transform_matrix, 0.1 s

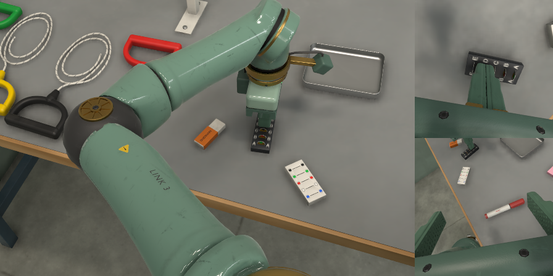R 422 -21 247, 29 68 -67, 89 -45 -8, 110. L 537 327 29, 0 0 -100, -100 -3 0, 0. Camera -36 241 782, 55 19 -81, 24 -97 -6
right matrix: 0.356 0.890 0.286 0.422 0.577 -0.449 0.682 -0.021 0.736 -0.078 -0.673 0.247; gripper: 0.110
left matrix: 0.028 -1.000 0.005 0.537 -1.000 -0.028 -0.002 0.327 0.002 -0.005 -1.000 0.029; gripper: 0.000

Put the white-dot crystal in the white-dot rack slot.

right matrix: 0.355 0.890 0.286 0.422 0.577 -0.449 0.683 -0.021 0.736 -0.077 -0.673 0.247
left matrix: 0.028 -1.000 0.006 0.537 -1.000 -0.028 -0.002 0.327 0.002 -0.006 -1.000 0.037; gripper: 0.001
